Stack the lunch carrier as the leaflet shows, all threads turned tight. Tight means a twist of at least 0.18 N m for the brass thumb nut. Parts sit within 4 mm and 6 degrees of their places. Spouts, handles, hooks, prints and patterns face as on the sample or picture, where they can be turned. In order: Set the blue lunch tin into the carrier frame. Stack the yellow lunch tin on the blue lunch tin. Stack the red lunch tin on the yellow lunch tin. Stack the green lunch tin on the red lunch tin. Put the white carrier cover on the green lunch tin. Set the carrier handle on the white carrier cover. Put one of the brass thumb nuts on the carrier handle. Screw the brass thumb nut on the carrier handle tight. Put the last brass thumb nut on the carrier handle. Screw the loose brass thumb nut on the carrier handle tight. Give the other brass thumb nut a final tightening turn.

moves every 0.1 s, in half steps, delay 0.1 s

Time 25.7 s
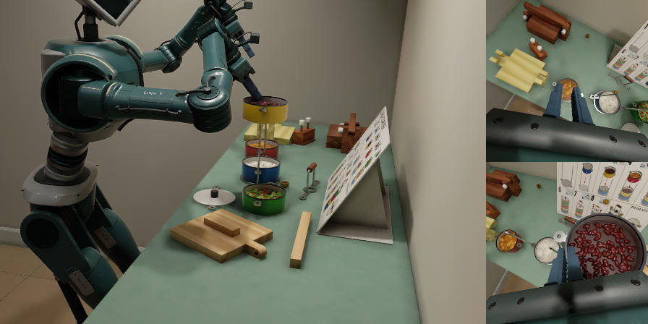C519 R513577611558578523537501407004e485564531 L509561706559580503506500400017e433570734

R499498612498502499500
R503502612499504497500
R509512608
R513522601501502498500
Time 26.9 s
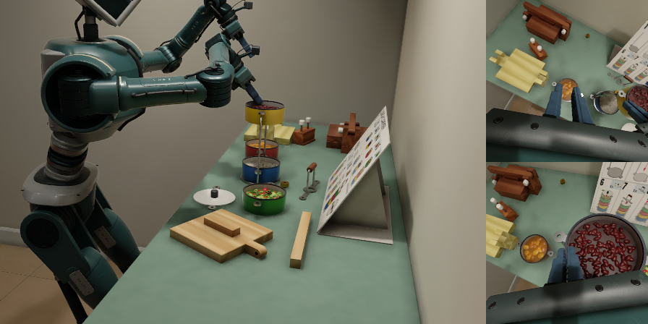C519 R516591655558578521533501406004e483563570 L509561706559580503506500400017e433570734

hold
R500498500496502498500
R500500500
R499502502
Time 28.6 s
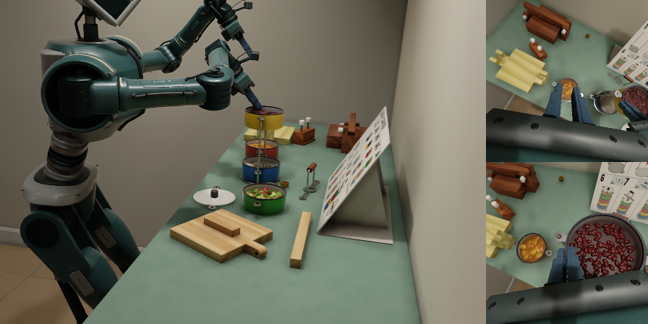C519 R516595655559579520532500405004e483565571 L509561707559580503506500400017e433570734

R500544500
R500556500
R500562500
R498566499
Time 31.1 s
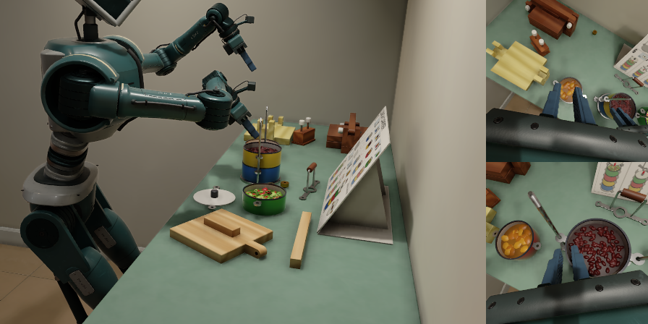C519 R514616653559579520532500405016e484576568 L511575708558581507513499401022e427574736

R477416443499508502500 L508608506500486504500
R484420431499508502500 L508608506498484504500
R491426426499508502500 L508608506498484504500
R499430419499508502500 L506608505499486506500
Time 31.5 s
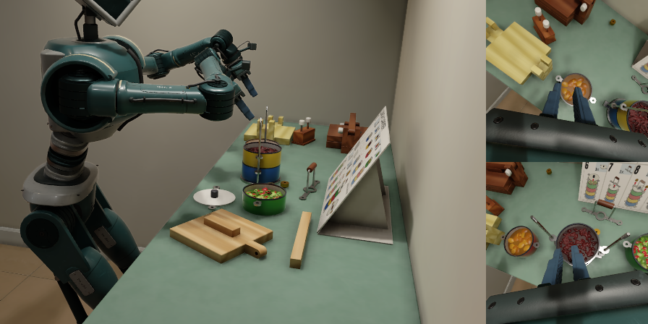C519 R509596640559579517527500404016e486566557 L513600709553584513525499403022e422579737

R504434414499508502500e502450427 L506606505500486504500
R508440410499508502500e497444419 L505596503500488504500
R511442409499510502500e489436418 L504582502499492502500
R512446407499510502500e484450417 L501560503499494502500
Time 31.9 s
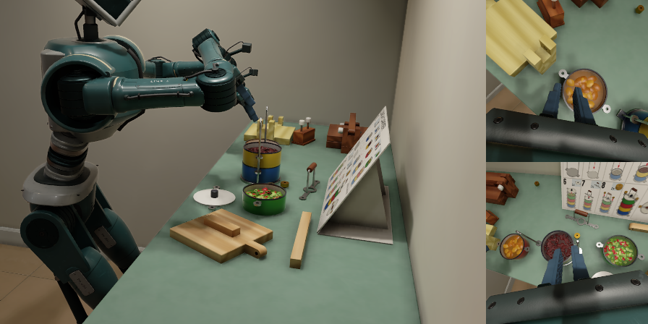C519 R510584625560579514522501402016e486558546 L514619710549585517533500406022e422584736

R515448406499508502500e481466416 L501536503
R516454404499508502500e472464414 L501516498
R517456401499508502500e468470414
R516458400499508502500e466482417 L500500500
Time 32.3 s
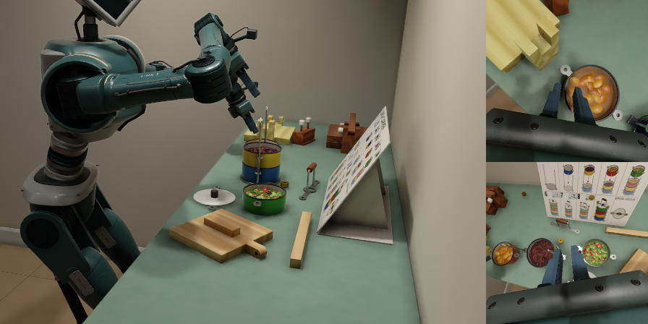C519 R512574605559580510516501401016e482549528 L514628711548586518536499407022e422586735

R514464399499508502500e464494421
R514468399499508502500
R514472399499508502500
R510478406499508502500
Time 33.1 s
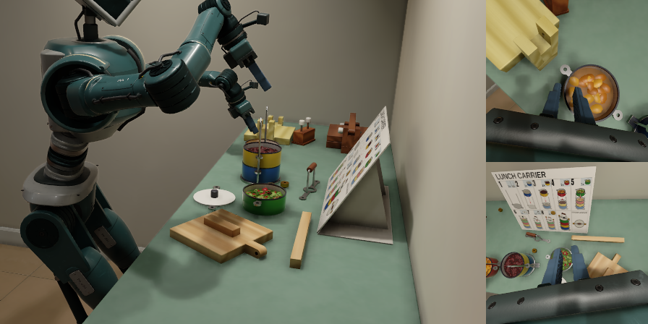C519 R517562567559581505507501400016e467549500 L514628711548586518536499407022e422586735

R501500494
hold
hold
L504506502
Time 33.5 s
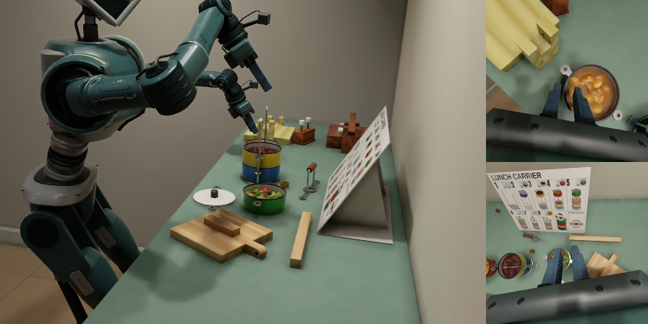C519 R517562565558581504506501400016e466550498 L514628711548586518536499407022e422586735

L505512503
L509522505
L512530504
L510532503
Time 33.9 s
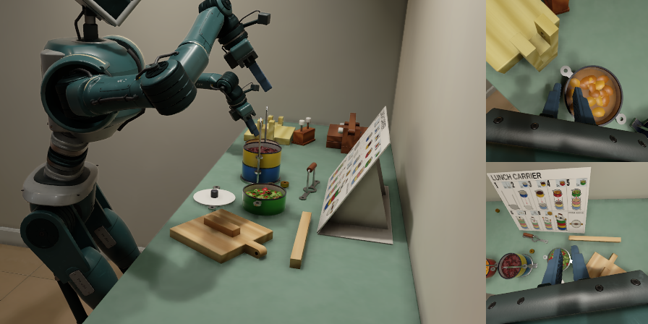C519 R517562565559581504506501400016e466550498 L516632711548586518536500407022e422587735

L505530503
L502520501
L500512500
L500504500
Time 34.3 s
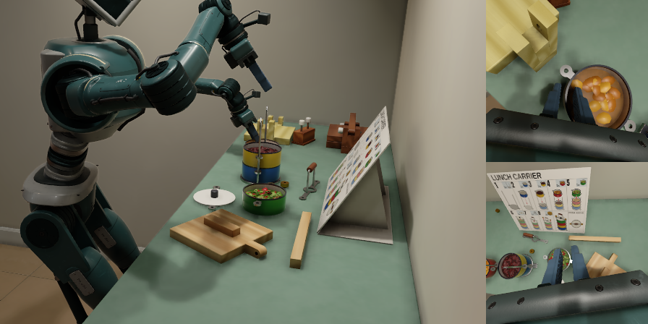C519 R517562565559581504506501400016e466550498 L517637712548586518536499407022e423590734

hold
hold
L500500500500500500478
hold
hold
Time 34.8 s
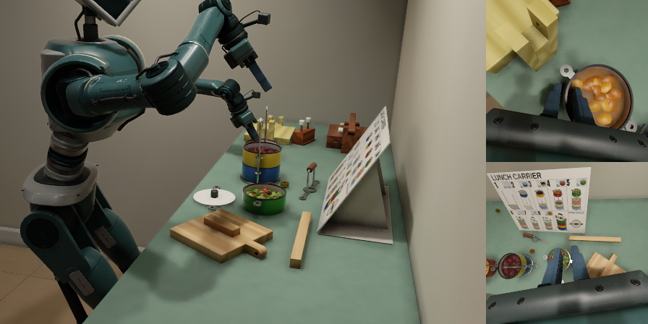C519 R517562565559581504506501400016e466550498 L517637712548586518536499407016e423590734

hold
hold
hold
hold
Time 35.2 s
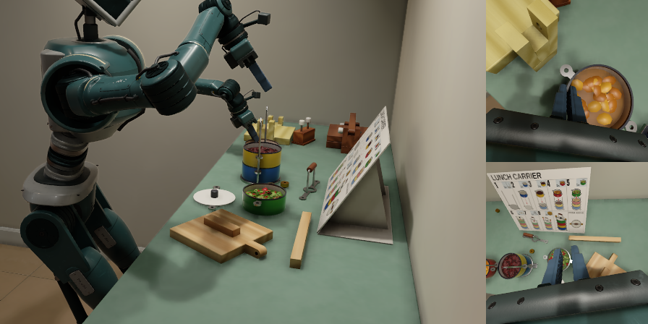C519 R517562565559581504506501400016e466550498 L517637712548586518536500407004e423590734

hold
L500492500
L498482499
L491460495
L483438489499500497500
L467418481
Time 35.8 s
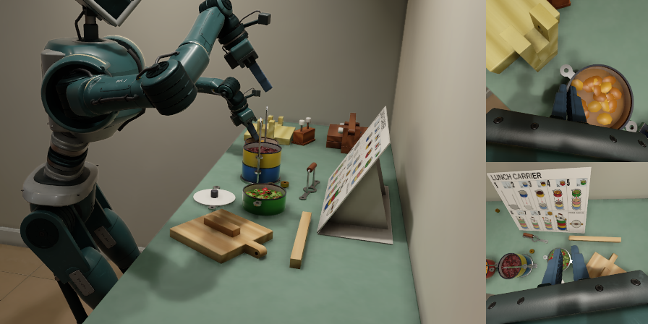C519 R517562565558581504506501400016e466550498 L516633711547586519536500407004e422587735

L457408474
L451404468
L448406462
L449408456
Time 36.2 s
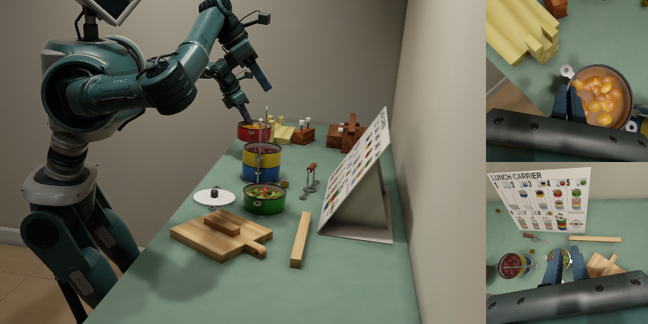C519 R517562565558581504506501400016e466550498 L508617707548586519536500407004e420582737

L451410450
L459410445
L464410439e557492485
L472412432e575478478
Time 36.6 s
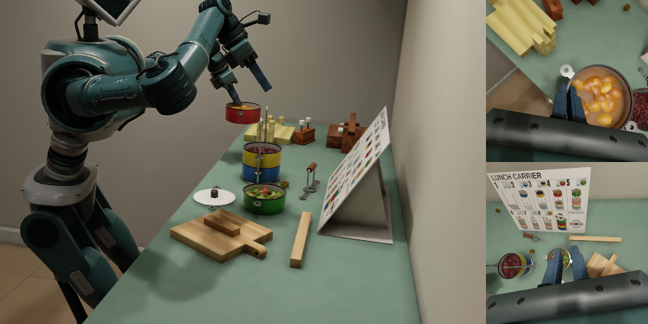C519 R517562565558581504506501400016e466550498 L497596695548586519536500407004e426579736

R500500500 L482416426e584460472
L499424419e591446464
L516434416e588432456
Re497496496 L536450413498502499500e581434447
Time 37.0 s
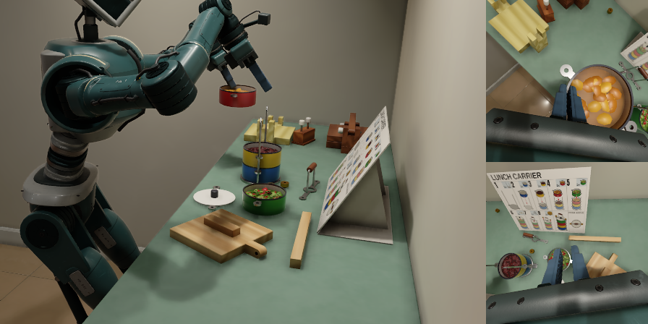C519 R517562565558581504506501400016e466550499 L495580680548586519536500407004e445568728

L549468413e570440448
L562492419e556444448
L568510429e541448456
L561532448e525464468
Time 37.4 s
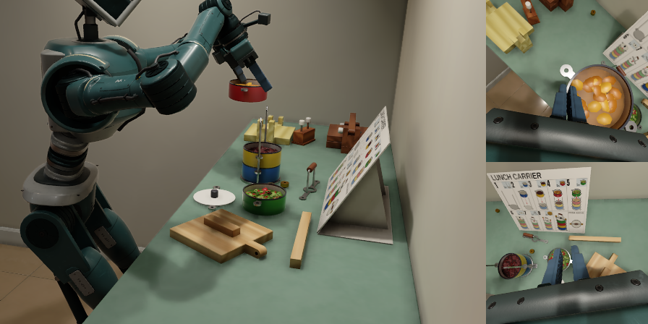C519 R517562565558581504506501400016e466549498 L506576663547586519535501406004e458556717

L548546464e517488480
L528550481e509508491
L514546491
L505532496
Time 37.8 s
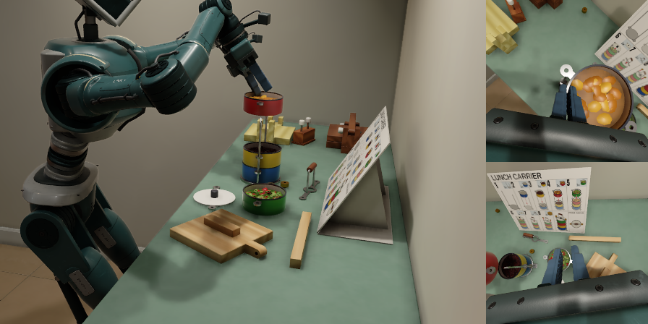C519 R517562565558581504506501400016e466549498 L514584657548586519535501406004e460555714

L501518498
L498506499
hold
hold
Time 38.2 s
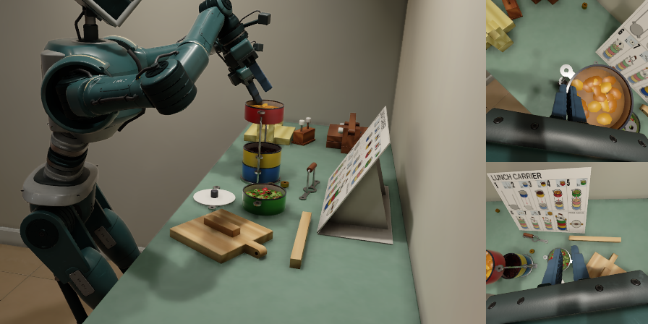C519 R517562565558581504506501400016e466549498 L515589656548586518535500406004e460557714

L500496500496500498500
hold
hold
hold
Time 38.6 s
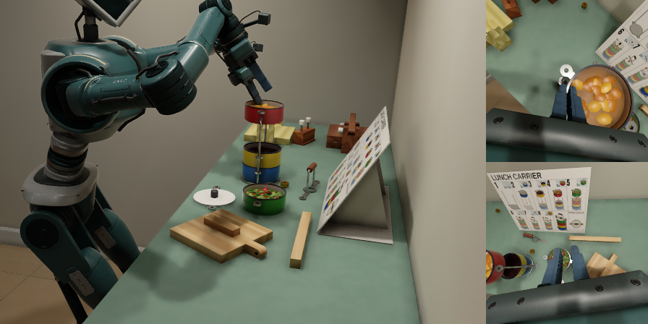C519 R517562565558581504506501400016e466549498 L515589656548586518535500406004e460558715

L499500497
hold
L499504497496500498500
L501504498
L501506498
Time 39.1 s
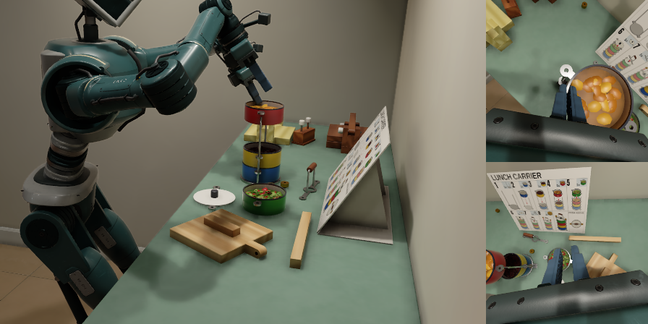C519 R517562565558581504506501400016e466549498 L515590656548586517535499406004e460558715

L501506498
L499508497
L498506499
L498504499
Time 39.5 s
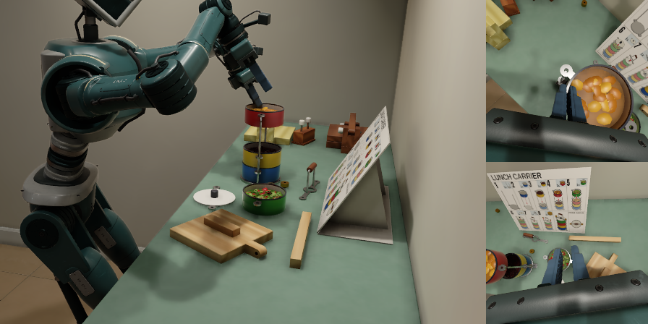C519 R517562565558581504506501400016e466549498 L515592656548586517535499406004e460559715

L500502500
hold
L498498499
hold
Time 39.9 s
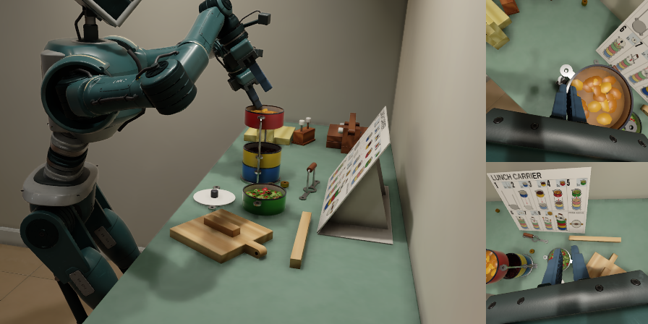C519 R517562565558581504506501400016e466549498 L515593656548586517535499406004e460560715

hold
L498502499
L498510499498498499500
L498526499
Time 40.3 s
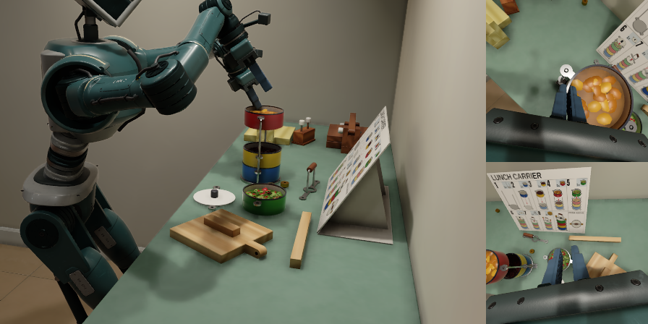C519 R517562565558581504506501400016e466549498 L515594656548586517535499406004e460560715

L500538500
L500548500
L498552499
L498550499
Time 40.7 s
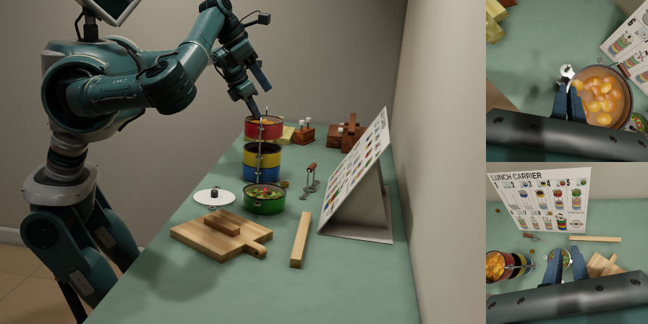C519 R517562565558581504506501400016e466549498 L515604656548586517536499407004e460565716

L498540499
L498528499
L498516499
L500508500
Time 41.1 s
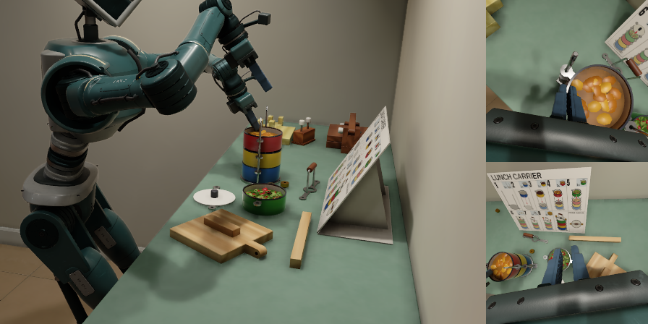C519 R517562565558581504506501400016e466549498 L515611656548586517536499407004e460568716

L500502500
hold
hold
L500498500
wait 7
L500500500500500500512
hold
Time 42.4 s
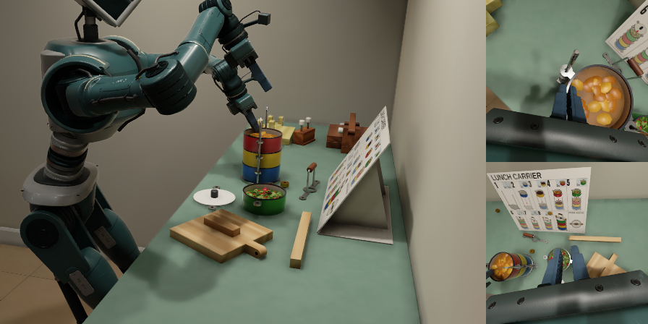C519 R517562565558581504506501400016e466549498 L515612656548586517536499407004e460569716

hold
hold
R499502502500500500505
R498506508500498500500 L500496500
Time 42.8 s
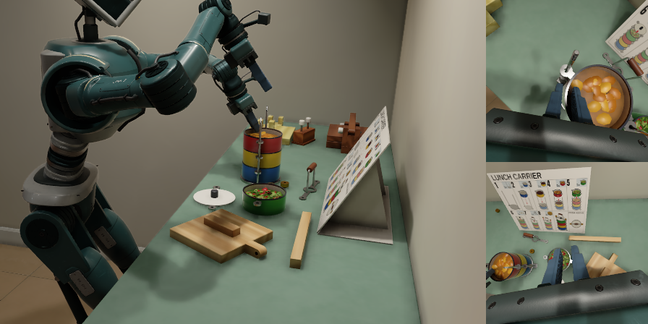C519 R517562565559581504506501400016e466549498 L515612656548586517536499407016e460569716

R497516519500496500500 L500488500
R495534531500492500500 L498468504501502498500
R492552541500488500500 L494448511501504498500
R491572547500484500500 L493428523501506498500
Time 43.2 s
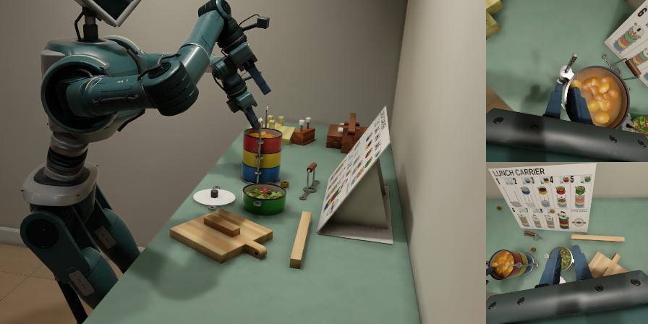C519 R516567570558581506510501400021e468552500 L515607656549585517535499406016e459566717

R492584550499482502500 L490416537501508498500
R493592548499480502500 L491412552502512496500
R491592547499480502500 L492414563502514496500
R490594545501480503500 L494418573502514496500
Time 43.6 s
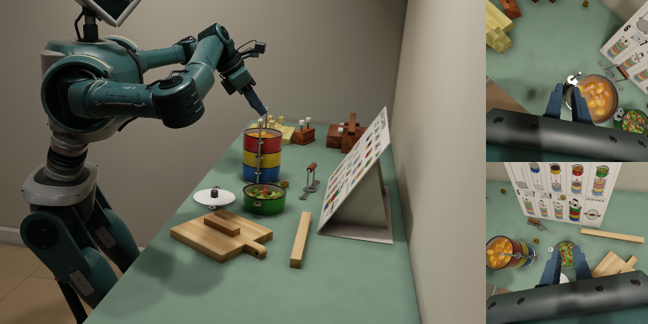C519 R515582578557581512521500402021e471558502 L513592663551585515530499404016e453561722

R490594545502480501500e509544509 L493420580502514496500
R494594542500482500500e509540509 L494424582500514496500
R492596541499482502500 L494428585501514494500e436490532
R493596539499482502500 L494436589503514495500e435490530
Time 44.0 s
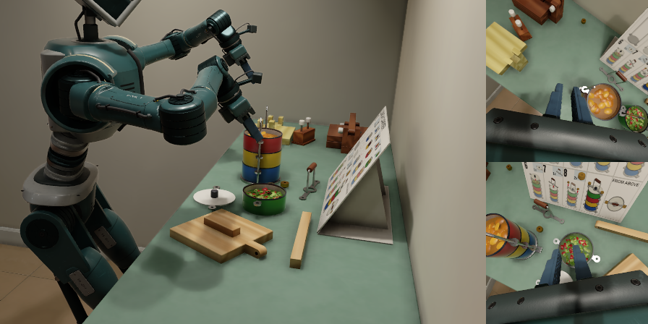C519 R513605589554582520535500406021e473570505 L511574681556583509518499402016e437558732

R493594535500482500500 L494442589503514495500e440494525
R494588529500486500500 L492456586502512496500
R495574522502490501500 L493466575502510496500
R497552514502494501500 L497478555501508498500
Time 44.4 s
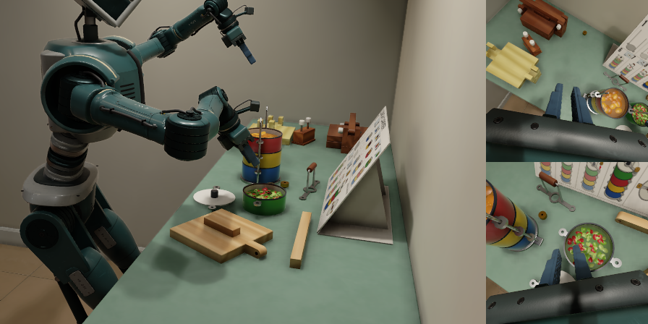C519 R511623596550582526546500411021e474579508 L510563700559581505509500400016e425558737

R499532506500496500500 L499488533501504498500
R499514502 L499496515
hold
hold
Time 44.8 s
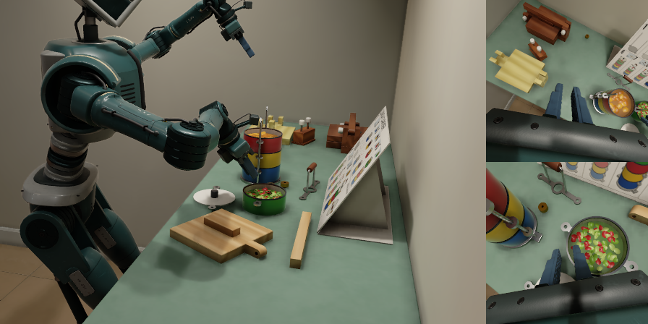C519 R511630597550582527548500412021e474581508 L509560706560580504506500400016e423558737

hold
hold
R502500501
R504504502
R507512504
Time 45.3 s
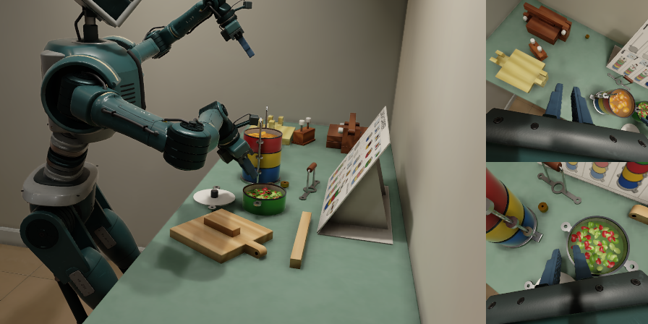C519 R511630597550582527548500412021e474581508 L509560706560580504506500400016e423558737

R509522505
R510528507499500502500
R509532505
R505530503
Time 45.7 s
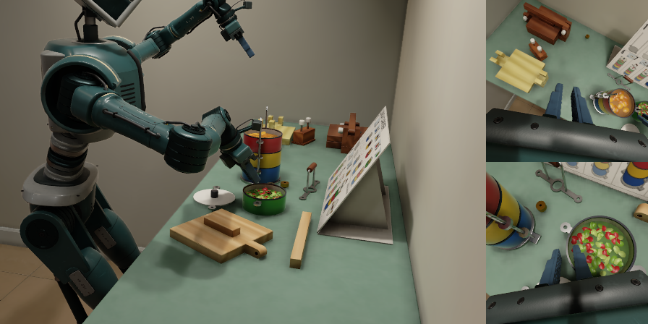C519 R513634598549583527548500412021e474583510 L509560706560580504506500400016e423558737

R504520502
R501510503
R500504500
R500502500
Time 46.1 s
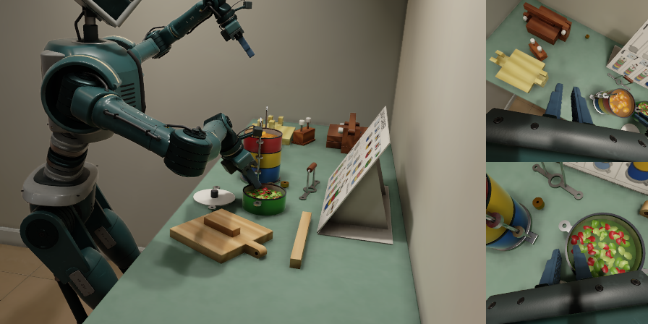C519 R513638598549583527548500412021e474586511 L509560706560580504506500400016e423558737

hold
R500500500500500500479
hold
hold
